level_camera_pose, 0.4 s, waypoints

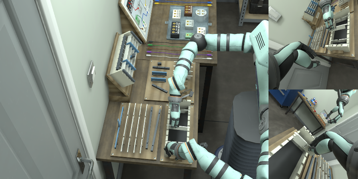R 108 1418 963, -8 98 -18, -12 -19 -97, 0, tips 13 37 104, 18 45 105, 3 46 105. L 87 1334 751, 0 100 0, 67 0 -74, 18, tips 13 -24 105, 18 -54 105, 4 -55 105. Base. Camera 1523, -5 76 64, 100 6 0
R527854491492598482488481403000t500500500i500500500m500500500 L522834438500600500567500426018t500500500i500500500m500500500 B500500500

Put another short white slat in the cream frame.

R526864487491598481488480403000t507538472i497472482m502485492 L522833438500600500567500426018
